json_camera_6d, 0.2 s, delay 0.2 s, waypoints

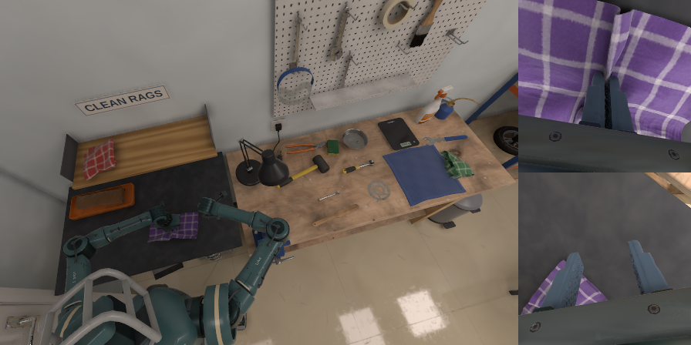R -217 187 1172, -3 25 97, 86 50 -10, 50. L -433 281 1238, 3 47 88, 99 -16 5, 3. Base. Camera 1218, -4 -47 -88
{"right": {"position": [-0.217, 0.187, 1.172], "rotation": [0.506, -0.831, 0.231, 0.862, 0.496, -0.103], "gripper": 0.050}, "left": {"position": [-0.433, 0.281, 1.238], "rotation": [-0.160, -0.870, 0.466, 0.987, -0.157, 0.046], "gripper": 0.003}, "base": [0.000, 0.000, 0.000]}

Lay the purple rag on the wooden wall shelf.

{"right": {"position": [-0.217, 0.187, 1.172], "rotation": [0.506, -0.831, 0.232, 0.862, 0.496, -0.103], "gripper": 0.050}, "left": {"position": [-0.436, 0.279, 1.234], "rotation": [-0.159, -0.869, 0.468, 0.987, -0.156, 0.046], "gripper": 0.000}, "base": [0.000, 0.000, 0.000]}
